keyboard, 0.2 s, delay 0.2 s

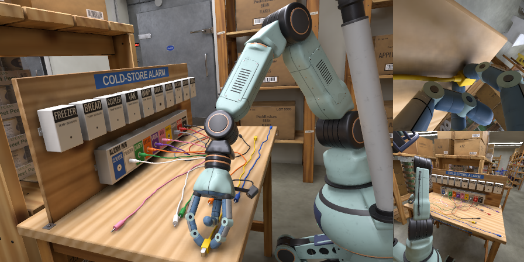R -4 362 464, -21 80 -57, -27 -60 -75, 24, tips 0 28 102, 14 8 146, -14 8 146. Base. Camera 371, -2 26 97, 100 8 0

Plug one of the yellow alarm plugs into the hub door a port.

> x5 index -3 1 -4 middle 3 2 -4
